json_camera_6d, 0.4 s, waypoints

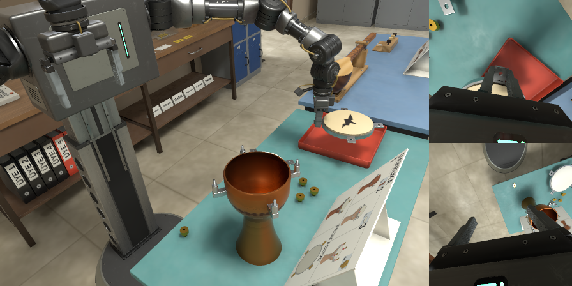R -243 -108 611, 10 82 57, 68 -47 56, 110. L 399 -82 1171, 8 82 57, 23 -57 79, 26. Base. Camera 780, -10 -82 -57
{"right": {"position": [-0.243, -0.108, 0.611], "rotation": [-0.728, -0.329, 0.601, 0.678, -0.473, 0.562], "gripper": 0.110}, "left": {"position": [0.399, -0.082, 1.171], "rotation": [-0.969, -0.066, 0.237, 0.231, -0.575, 0.785], "gripper": 0.026}, "base": [0.000, 0.000, 0.000]}

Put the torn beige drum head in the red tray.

{"right": {"position": [-0.243, -0.107, 0.610], "rotation": [-0.728, -0.329, 0.602, 0.678, -0.473, 0.562], "gripper": 0.110}, "left": {"position": [0.427, -0.038, 1.253], "rotation": [-0.984, 0.162, -0.076, -0.155, -0.552, 0.820], "gripper": 0.000}, "base": [0.000, 0.000, 0.000]}
